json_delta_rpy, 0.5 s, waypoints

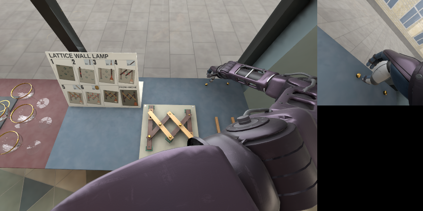R 447 -495 67, 0 0 -100, 92 -40 0, 28, tips 13 19 105, 20 59 105, 5 60 105, -8 34 55, -17 33 50. Base. Head -22 63. Camera 109 -28 675, 42 -17 -89, -38 -92 0

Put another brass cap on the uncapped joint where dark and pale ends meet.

{"arm": {"position": {"x": -0.1, "y": -1.5, "z": -56.4}, "rotation": {"roll": 0.2, "pitch": 0.4, "yaw": -0.3}, "grip": 0.34, "thumb": {"thumb_x": 0.1, "thumb_y": 0.1, "thumb_z": 0.0}, "index": {"index_x": 0.0, "index_y": 0.3, "index_z": 0.0}, "middle": {"middle_x": 0.0, "middle_y": 0.8, "middle_z": 0.1}, "ring": {"ring_x": -0.1, "ring_y": 0.2, "ring_z": 0.0}, "little": {"little_x": -0.1, "little_y": 0.2, "little_z": -0.2}}}
